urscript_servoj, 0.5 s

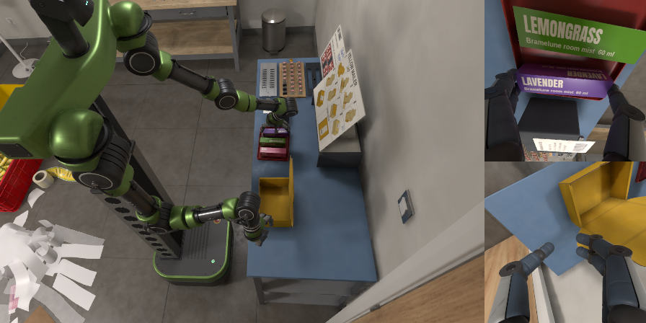R joints 0 -1 115 -20 -108 -74, 497 -211 1020, 31 31 -90, 25 88 40, 33, tips 0 -26 145, 12 24 146, -12 24 146. L joints 17 36 28 -19 -101 -12, 538 419 839, 1 16 -99, -100 1 -1, 126, tips 0 74 145, 12 -75 145, -12 -75 146. Torso joints 779. Base. Camera 525 -635 2155, -10 54 -83, 99 5 -9
servoj([-0.0044, -0.0144, 2.0016, -0.3523, -1.8852, -1.2965]) # right
rq_move(189) # right
set_thumb([0.000, -0.026, 0.145]) # right
set_index([0.012, 0.024, 0.146]) # right
set_middle([-0.012, 0.024, 0.146]) # right
servoj([0.2973, 0.6363, 0.4943, -0.3241, -1.7567, -0.2077]) # left
rq_move(0) # left
set_thumb([0.000, 0.074, 0.145]) # left
set_index([0.012, -0.075, 0.145]) # left
set_middle([-0.012, -0.075, 0.146]) # left
set_torso([0.779])
set_base([0.000, 0.000, 0.0000])

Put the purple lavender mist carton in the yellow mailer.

rq_move(188) # right
set_middle([-0.012, 0.023, 0.146]) # right
servoj([0.2989, 0.2500, 1.3350, -0.4855, -1.9698, -0.5775]) # left
rq_move(20) # left
set_thumb([0.000, 0.063, 0.148]) # left
set_index([0.012, -0.064, 0.149]) # left
set_middle([-0.012, -0.066, 0.149]) # left
set_base([0.000, 0.000, 0.0002])
